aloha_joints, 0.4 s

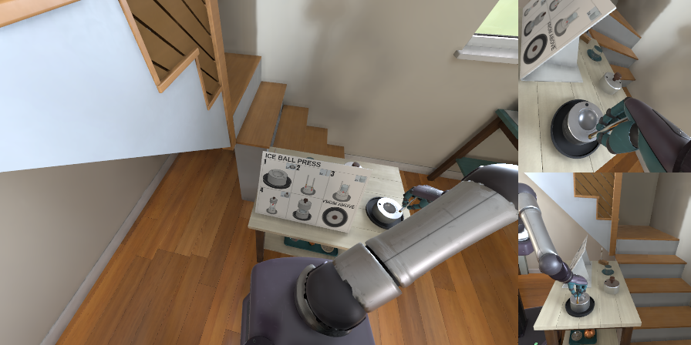R joints 62 62 -4 67 46 64 -121, 402 -456 115, 0 0 -100, 86 51 0, 0, tips 15 39 124, 24 54 126, 6 52 126, -10 43 56, -22 42 51. Torso joints 763. Base. Camera 16 152 841, 60 1 -80, 2 -100 0
[1.084, 1.086, -0.076, 1.162, 0.811, 1.124, -2.108, 0.00, 0.015, 0.039, 0.124, 0.024, 0.054, 0.126, 0.006, 0.052, 0.126, -0.010, 0.043, 0.056, -0.022, 0.042, 0.051, 0.763, 0.000, 0.000, 0.000]

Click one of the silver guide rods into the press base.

[1.090, 1.124, -0.068, 1.150, 0.816, 1.103, -2.127, 0.00, 0.017, 0.049, 0.120, 0.022, 0.047, 0.123, 0.006, 0.049, 0.124, -0.010, 0.043, 0.056, -0.021, 0.042, 0.051, 0.763, 0.000, 0.000, 0.000]
